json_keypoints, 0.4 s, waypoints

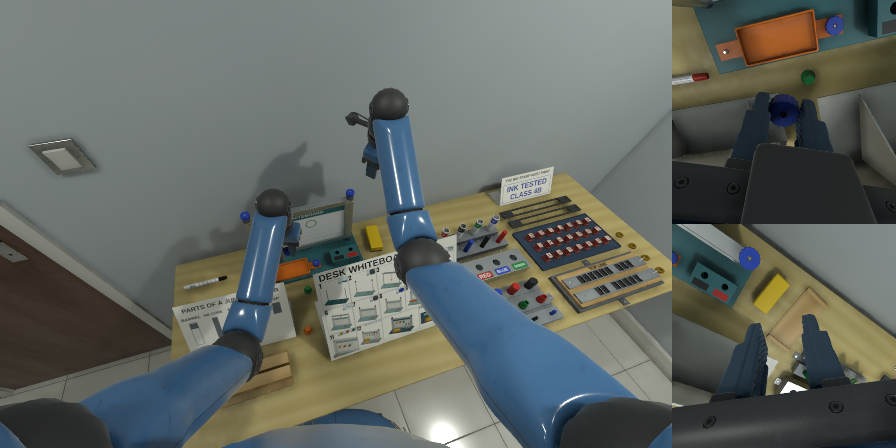R 718 -108 395, 29 1 -96, 84 -48 26, 33. L 568 142 213, 10 1 -99, -11 -99 -2, 26. Base. Head 0 52. Camera 106 -2 918, 62 0 -78, 0 -100 0
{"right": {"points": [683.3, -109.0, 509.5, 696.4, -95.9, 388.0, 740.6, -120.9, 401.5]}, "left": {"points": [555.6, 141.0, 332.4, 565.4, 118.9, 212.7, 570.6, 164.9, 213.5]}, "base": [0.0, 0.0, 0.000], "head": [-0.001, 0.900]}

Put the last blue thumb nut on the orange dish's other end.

{"right": {"points": [683.0, -107.5, 509.8, 696.2, -94.5, 388.3, 740.3, -119.5, 401.8]}, "left": {"points": [570.7, 211.6, 220.3, 562.9, 194.9, 100.2, 584.2, 226.6, 100.5]}, "base": [-0.1, 0.1, 0.000], "head": [0.000, 0.902]}
